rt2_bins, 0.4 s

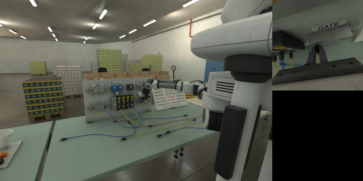R 945 -44 133, 59 0 -81, 0 -100 -1, 12. Base. Camera -26 490 475, 87 -44 -21, -44 -90 1

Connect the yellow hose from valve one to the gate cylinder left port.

0 128 128 128 128 128 128 196 128 128 128
